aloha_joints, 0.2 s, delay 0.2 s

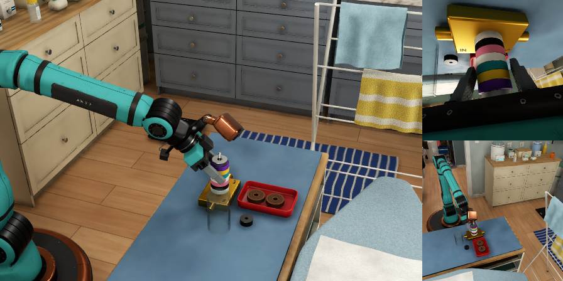R joints 8 -4 111 14 34 -21, 740 -68 97, 64 4 -77, -6 100 0, 58. Camera 759 -1250 937, -3 85 -53, 100 3 -1
[0.144, -0.074, 1.939, 0.241, 0.601, -0.359, 0.53]

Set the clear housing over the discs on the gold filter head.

[0.147, -0.087, 1.938, 0.239, 0.618, -0.358, 0.60]
